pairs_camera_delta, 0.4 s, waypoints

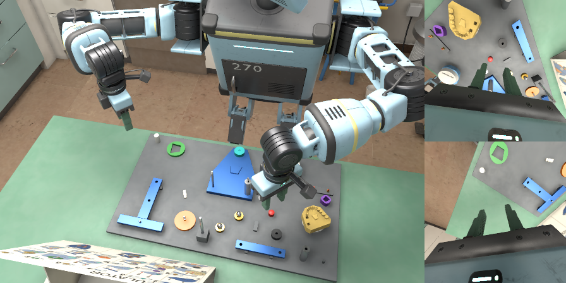R -243 -59 1051, 5 64 77, 52 64 -57, 43. L 152 146 941, 5 64 77, -86 42 -30, 36. Base. Camera 1843, -5 -64 -77

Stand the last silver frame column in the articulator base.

R: position x=+0 y=+0 z=+0 | L: position x=+76 y=+94 z=-54 rotation rx=-0.2 ry=+0.1 rz=+0.0 | base forward=+0 left=+0 turn_left=+0.0
